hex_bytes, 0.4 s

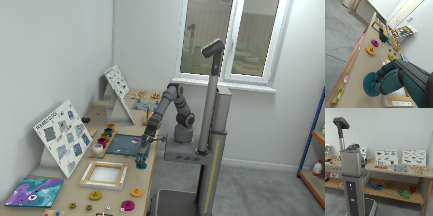R -39 743 1184, -1 100 0, -51 0 -86, 11, tips 13 27 104, 18 51 105, 3 52 105. Base. Camera 1625, 3 34 94, 100 -9 0

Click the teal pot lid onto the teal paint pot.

49466F64B8038019C5FFD8008147F97FB7F37F48037FF801800800800
